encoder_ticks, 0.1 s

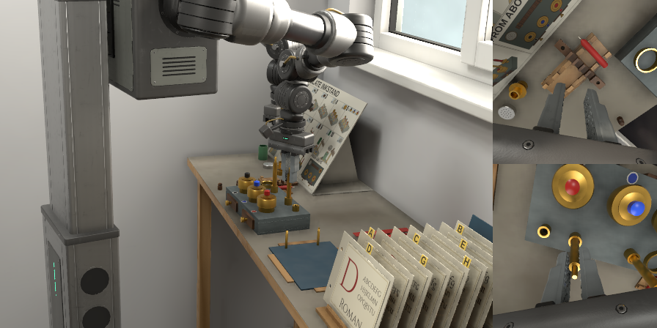R joints 79 -5 -112 86 -68 -10 -21, 434 18 117, 0 0 -100, -37 93 0, 12. L joints 88 25 -124 87 -55 0 -97, 540 241 132, 0 0 -100, -94 -34 0, 24. Torso joints 893. Base. Camera -502 -1456 701, 46 84 -30, 88 -47 3
2944,1988,769,3021,1275,1939,1812,12,3052,2331,639,3036,1420,2050,939,24,893,0,0,2048

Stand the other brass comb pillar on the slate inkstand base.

2944,1988,769,3021,1275,1939,1812,26,3052,2332,639,3037,1420,2050,940,24,893,0,0,2048
